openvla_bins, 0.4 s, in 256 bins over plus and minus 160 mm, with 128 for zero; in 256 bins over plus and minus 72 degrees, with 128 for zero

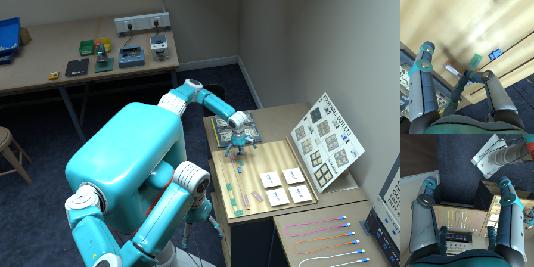R -8 263 967, 6 72 69, 47 -63 62, 126, tips 0 -73 123, 72 0 123, 0 72 123, -72 0 123. L 206 90 1724, 16 70 69, 22 66 -72, 0, tips 0 7 122, 76 0 122, 0 -6 122, -77 0 121. Base. Camera 2170, -7 -72 -69

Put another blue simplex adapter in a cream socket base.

128 128 128 128 128 128 255 128 128 128 128 128 128 128 128 128 128 128 128 104 79 181 128 129 124 0 128 128 128 128 128 128 128 128 128 128 128 128 128 128 128
